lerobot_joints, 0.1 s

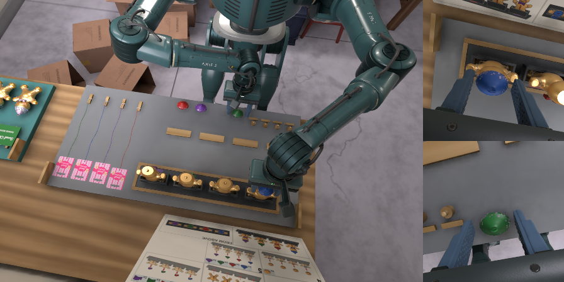R joints 94 13 -105 116 78 -78 -76, 348 7 43, 17 1 -99, 2 -100 0, 53. L joints 98 15 -96 59 91 -85 -137, 617 105 144, 17 3 -99, -1 -100 -4, 50. Torso joints 328. Base. Camera 733 -22 746, -35 -6 -94, -17 98 1
{"right_j1.pos": 94.3, "right_j2.pos": 13.4, "right_j3.pos": -104.6, "right_j4.pos": 116.1, "right_j5.pos": 77.8, "right_j6.pos": -78.0, "right_j7.pos": -76.3, "right_grip.pos": 48, "left_j1.pos": 98.1, "left_j2.pos": 15.0, "left_j3.pos": -96.4, "left_j4.pos": 59.0, "left_j5.pos": 90.9, "left_j6.pos": -84.8, "left_j7.pos": -136.7, "left_grip.pos": 46, "t1.pos": 328.5, "forward.pos": 0.0, "left.pos": 0.0, "turn_left.pos": 0.0}

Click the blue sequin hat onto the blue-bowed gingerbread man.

{"right_j1.pos": 93.2, "right_j2.pos": 13.2, "right_j3.pos": -105.7, "right_j4.pos": 116.4, "right_j5.pos": 76.1, "right_j6.pos": -77.4, "right_j7.pos": -75.3, "right_grip.pos": 48, "left_j1.pos": 98.0, "left_j2.pos": 15.0, "left_j3.pos": -96.4, "left_j4.pos": 59.0, "left_j5.pos": 90.8, "left_j6.pos": -84.8, "left_j7.pos": -136.7, "left_grip.pos": 50, "t1.pos": 328.6, "forward.pos": 0.0, "left.pos": 0.0, "turn_left.pos": 0.0}
